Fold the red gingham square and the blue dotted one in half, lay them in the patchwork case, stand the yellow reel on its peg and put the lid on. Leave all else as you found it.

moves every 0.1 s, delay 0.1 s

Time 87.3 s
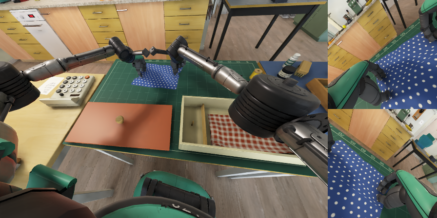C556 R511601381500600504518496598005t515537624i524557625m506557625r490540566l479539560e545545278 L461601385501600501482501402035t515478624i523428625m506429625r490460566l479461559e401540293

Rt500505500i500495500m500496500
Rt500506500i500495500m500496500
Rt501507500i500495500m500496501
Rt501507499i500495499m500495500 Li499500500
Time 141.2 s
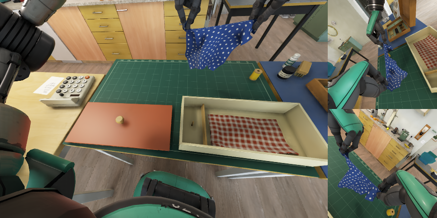C556 R563533342489599503483495598000t518541625i526550625m507547625r490543556l478541551e612522248 L516534350505600501402506482000t512459624i521453625m506453626r489457556l478458551e424521305

hold
R502500498 L497500499
R504500498 L496500499
R505500498 L495500500
R505500498 L495500500
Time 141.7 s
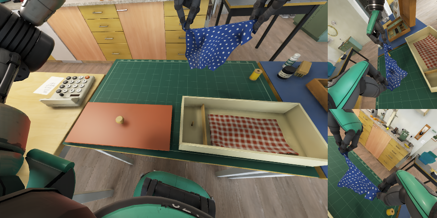C556 R564533341489599503483495598000t518541625i526550625m507547625r490543556l478541551e612522247 L516534350505600501402506482000t512459624i521453625m506453626r489457556l478458551e424521305

R505500498 L494500500
R505500498 L494500499
R504500498 L496500499
hold
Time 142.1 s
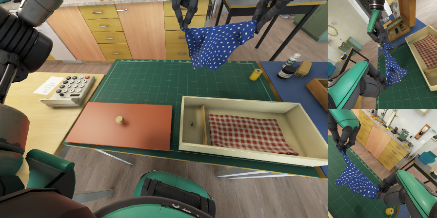C556 R566533341489599503483495598000t518541625i526550625m507547625r490543556l478541551e613522247 L514534350506600501402506482000t512459624i521453625m506453626r489457556l478458551e423521305

hold
hold
hold
hold
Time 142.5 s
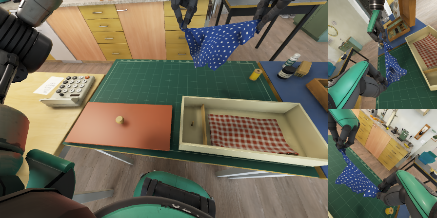C556 R566533341489599503483495598000t518541625i526550625m507547625r490543556l478541551e613522246 L514534351506600501402506482000t512459624i521453625m506453626r489457556l478458551e422521305

hold
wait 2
R504500498 L496500500
R507500497 L493500500
R508500497 L491501500
